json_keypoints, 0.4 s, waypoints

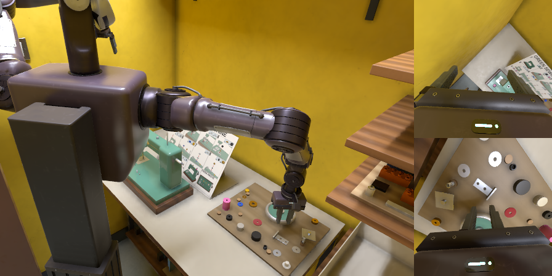R 178 -620 75, 0 0 -100, -12 99 0, 27. L 601 213 554, 38 -1 -92, -1 -100 1, 110. Base. Camera -601 -372 822, 87 7 -48, 11 -99 6
{"right": {"points": [178.1, -620.1, 195.1, 181.2, -643.3, 75.0, 175.7, -596.5, 75.1]}, "left": {"points": [555.3, 213.8, 664.6, 600.8, 147.7, 554.2, 601.5, 277.7, 553.3]}, "base": [0.0, 0.0, 0.000]}

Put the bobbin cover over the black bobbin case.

{"right": {"points": [185.0, -724.7, 185.5, 181.0, -748.1, 65.5, 189.0, -702.1, 65.4]}, "left": {"points": [555.4, 214.1, 664.7, 600.9, 148.0, 554.3, 601.6, 278.0, 553.3]}, "base": [0.0, 0.1, 0.000]}
